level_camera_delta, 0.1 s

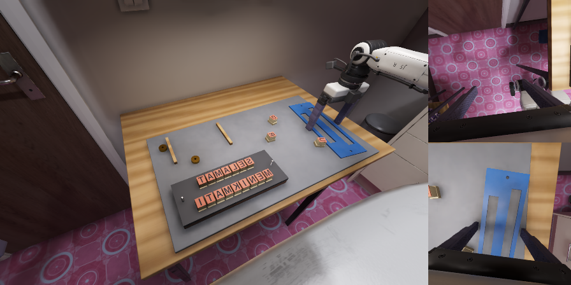R 426 437 507, 0 100 0, 96 0 28, 121. L -418 322 34, 0 100 0, 90 0 43, 128. Base. Head -25 47. Camera 461, 0 73 68, 100 0 0

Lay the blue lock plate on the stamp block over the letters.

R500500500500500500460 B500500500 E501500
